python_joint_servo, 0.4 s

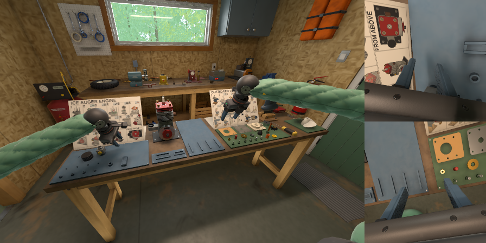R joints 122 78 -112 124 -94 79 -134, 663 -437 193, 35 0 -94, -1 -100 0, 70. L joints 70 50 -67 118 65 -86 -44, 757 181 81, 39 -12 -91, -87 27 -40, 38. Torso joints 524. Base. Camera 148 -25 518, 84 -23 -50, -26 -97 0
right.servo_j([2.135, 1.353, -1.961, 2.159, -1.643, 1.387, -2.332])
right.gripper.move(0.070)
left.servo_j([1.229, 0.870, -1.167, 2.061, 1.131, -1.500, -0.763])
left.gripper.move(0.038)
torso.move(0.524)
base.move(0.000, 0.000, 0.000)

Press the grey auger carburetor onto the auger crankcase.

left.servo_j([1.243, 0.922, -1.127, 1.932, 1.400, -1.586, -0.751])
